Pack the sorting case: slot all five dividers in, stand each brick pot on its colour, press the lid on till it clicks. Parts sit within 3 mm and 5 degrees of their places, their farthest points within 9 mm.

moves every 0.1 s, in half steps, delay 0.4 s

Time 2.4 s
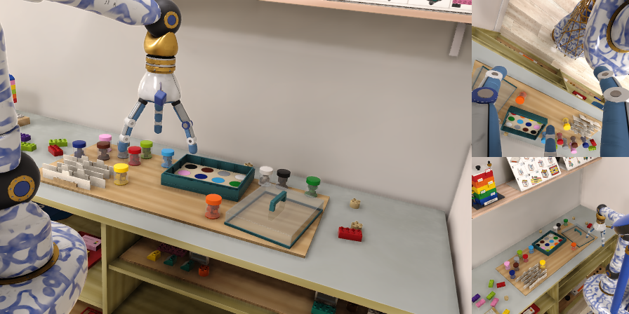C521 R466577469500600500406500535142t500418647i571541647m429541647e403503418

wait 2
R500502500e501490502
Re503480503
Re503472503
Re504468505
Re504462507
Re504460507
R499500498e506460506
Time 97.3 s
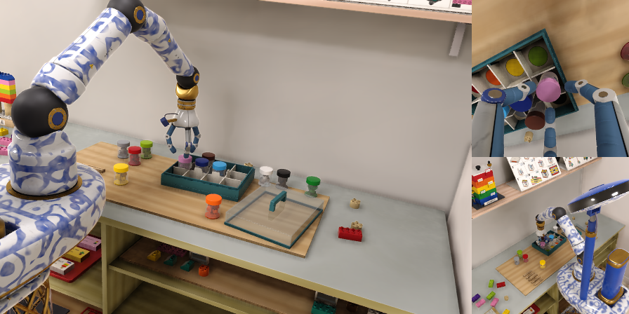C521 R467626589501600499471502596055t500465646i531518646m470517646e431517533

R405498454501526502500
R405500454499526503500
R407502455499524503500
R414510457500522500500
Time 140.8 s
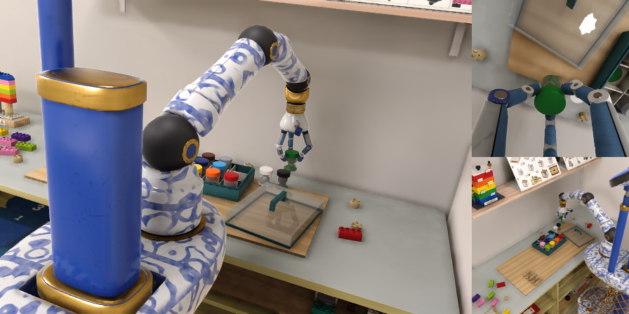C521 R551619576507600502413505549038t500473646i524514646m477513646e512526507

R399500502m515492493
R420500501498496501500t500511496i485491493
R446502501
R473500501
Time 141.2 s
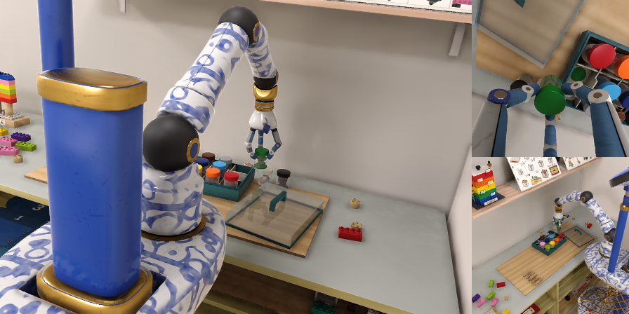C521 R527619576507600503411505546039t500473646i524514646m477513646e500518507

hold
R500498500501500502500i484491493m516491493
R500500500
hold
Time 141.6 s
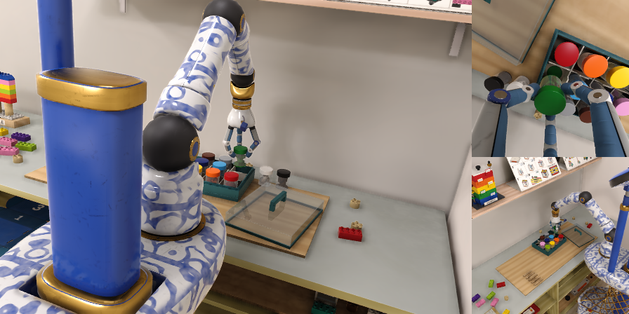C521 R514619577507600502411506544038t500473646i524513646m477513646e494516507

R500502500
R502512499
R502526499
R502542499499500503500
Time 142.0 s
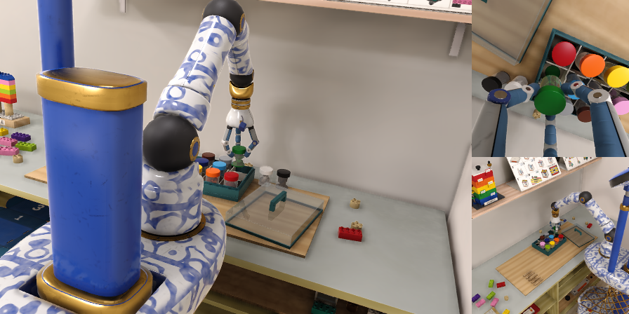C521 R514619576507600503411505544038t500473646i524513646m477513646e495515507

R500554500
R500554500501500502500
R500548500501500502500
R502536499
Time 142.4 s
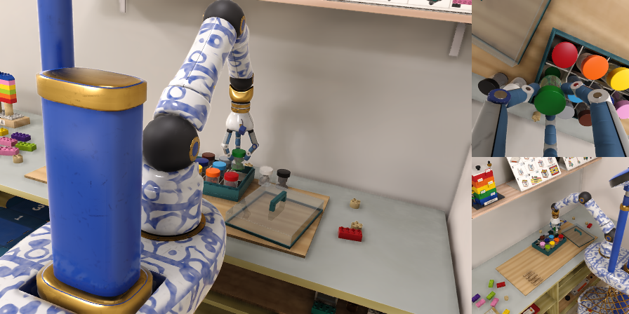C521 R514625576506600502410504544038t500473646i524513646m477513646e496518509

R502524499t500508497i488494495m512493495
R499512498t500503499i496498499m504498499
R500506500t500499500i501500500m499500500
R500502500t500499500i501501500m499501500
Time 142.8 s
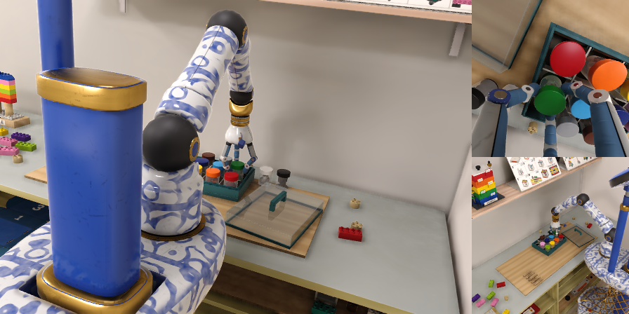C521 R514635577504600502410503544038t500473646i524513646m477513646e497523512

Rt500498500i501501500m499501500
Rt500498500i502501500m498501500
Rt500494500i505503500m495503500
Rm494503500
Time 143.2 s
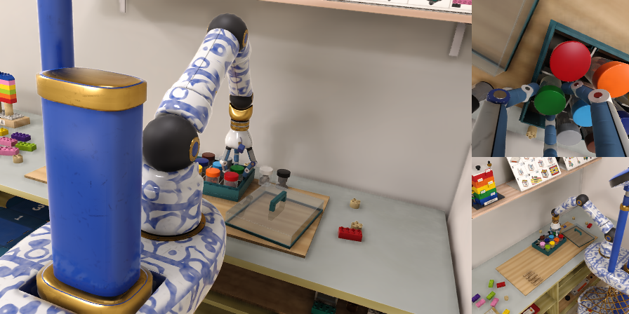C521 R514637577505600502410503544042t500471646i526514646m475514646e497524513

hold
R500496500
R500482500i501501500
R500466500
R503452501
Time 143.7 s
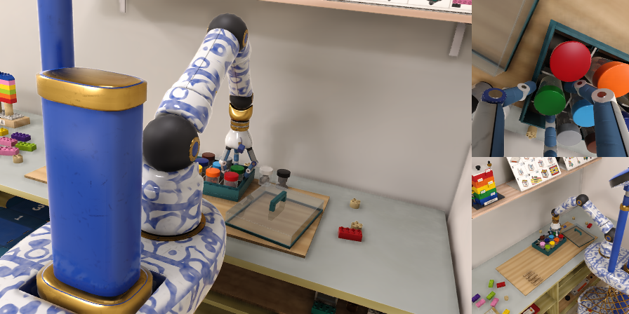C521 R514637577505600502410503544054t500465646i530517646m470517646e497524513

R513448502t500498500i502501500m499501500
R543460509499498503500
R571478517499494503500m499501500
R592492522499494503500
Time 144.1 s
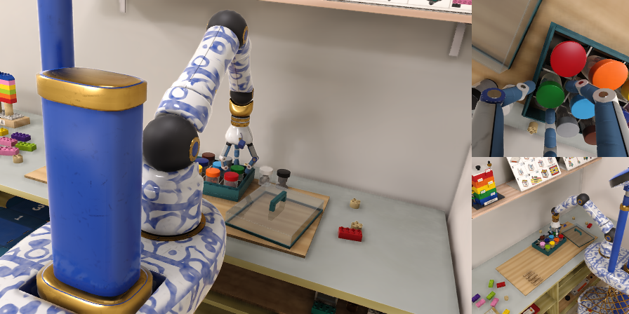C521 R514631577505600502410503544055t500465646i531518646m469518646e497521511

R599498524499494503500
R602500523499494503500
R600504522499494503500
R591512520499494503500
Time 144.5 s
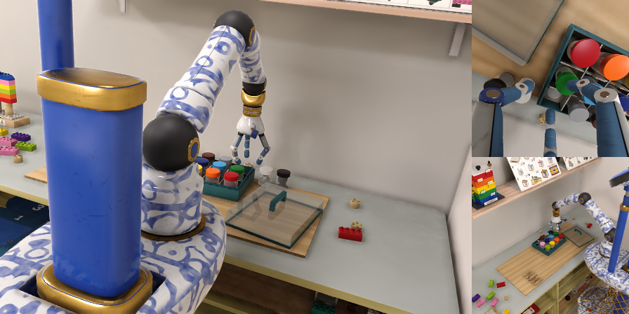C521 R527625580503600501409502542059t500463646i532519646m468519646e504524510

R578522519501496502500
R551528513
R523528505502498499500
R505516503
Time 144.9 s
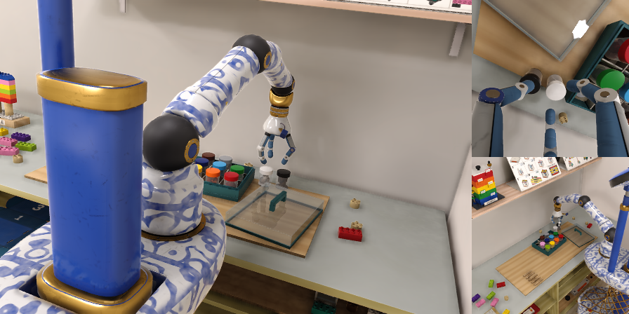C521 R548626584500600499407500537059t500463646i533519646m468519646e515539514

R503506501
hold
hold
R498516501
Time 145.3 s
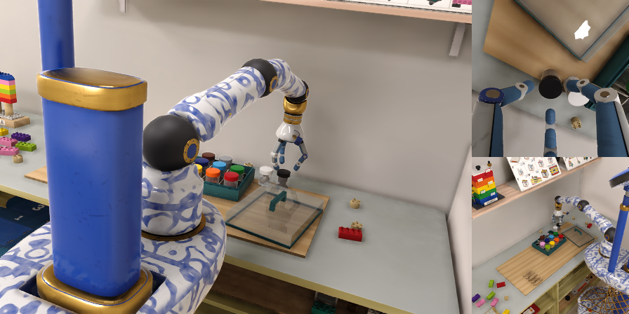C521 R554631585500600500407500536059t500463646i533519646m468519646e518549515

R497532499
R497542499
R497538499t500502500i498499500m502499500
R498526501t500504500i496498500m504498500
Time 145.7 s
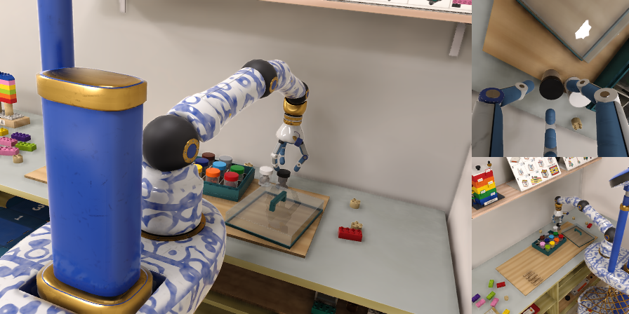C521 R555632586500600500407500536059t500463646i533519646m468519646e518549515

R500512500
R500504500t500501500i499500500m501500500
Rt500505499i493496498m507496498
Rt500501500i499499500m501499500
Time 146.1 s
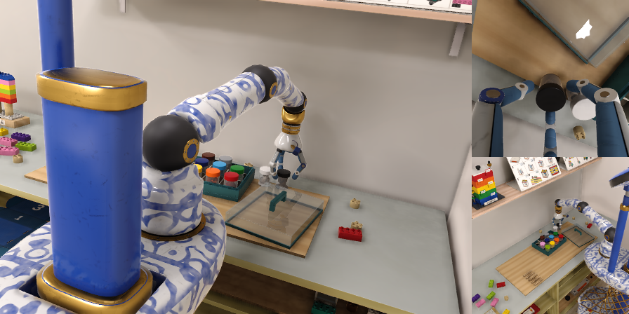C521 R554640585500600500407500536056t500464646i531518646m469518646e519553516

R500498500t500504500i495497499m505496499
Rt500510498i487492496m513492496
Rt500503501i498499501m502499501
Rt500500501i501500501m500501501
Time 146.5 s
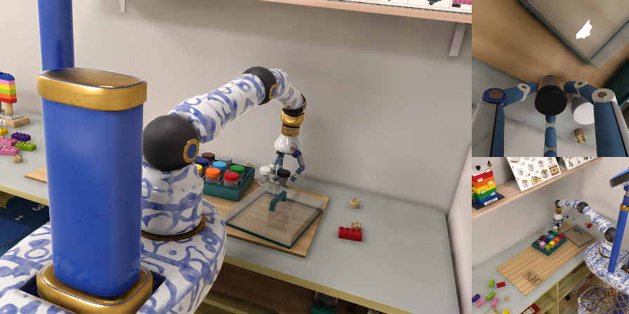C521 R554641585500600500407500536045t500468646i526515645m474515645e519553516

Rt500508497i490495496m510495496
Rt500517493i479488489m521488489
R500498500t500519491i476487487m523486487
R500480500t500517493i478487489m522487489
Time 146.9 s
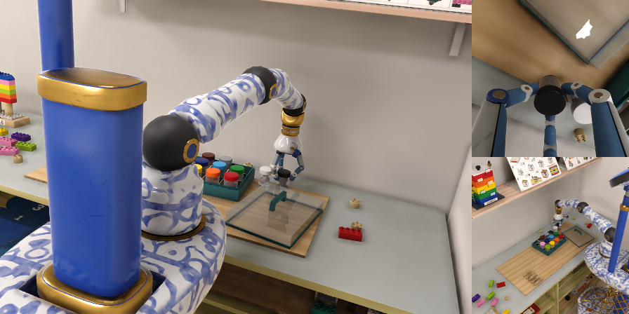C521 R554640585500600500407500536042t500470647i525514646m476514646e519553516

R500460500
R498434501500502500500t500517493i477487489m523487488
R490416501
R463418508500510500500
R432436516498518501500
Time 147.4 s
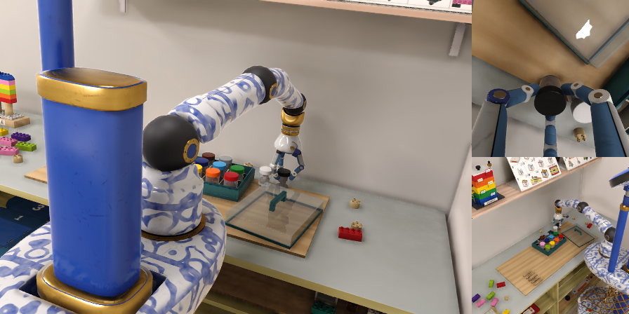C521 R554638586500600500407500536038t500473645i523513645m477513645e519551516

R409464524498522501500
R397488526498524501500
R392500525500526500500i478488489m522487489
R392502525500528500500
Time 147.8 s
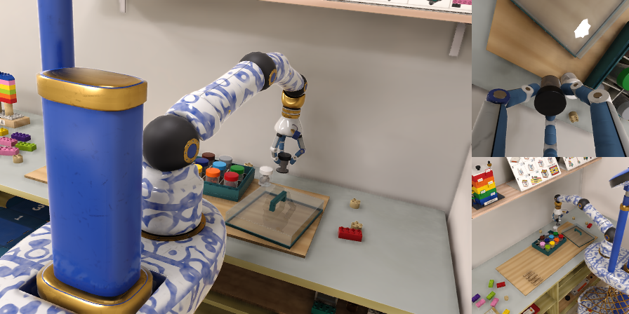C521 R549622587500600501409500541038t500473645i523513645m477513645e514540515

R395500526500528500500
R393502527500526500500
R393502527501526502500
R393500527499526503500t500516493i479488489m521488489
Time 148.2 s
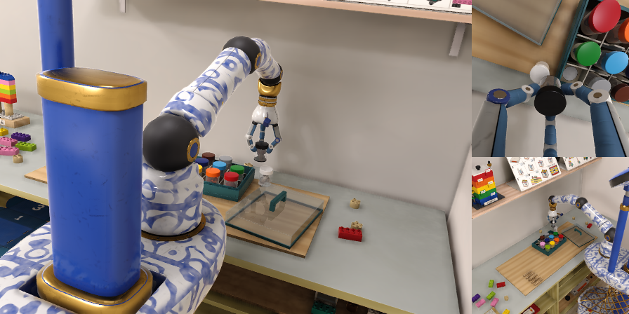C521 R528619592501600500418500557038t500473645i523514645m477513645e502535517

R395500526498528501500
R395502526500526500500
R401502524501524502500
R411502523501522502500
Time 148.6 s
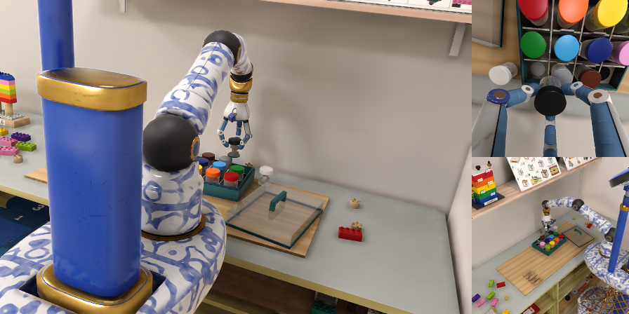C521 R505620598500600500430500572038t500473645i523514645m477513645e491535521

R430500519500518500500i478488489m522487489
R451500512500512500500
R477500506500506500500
R492500503
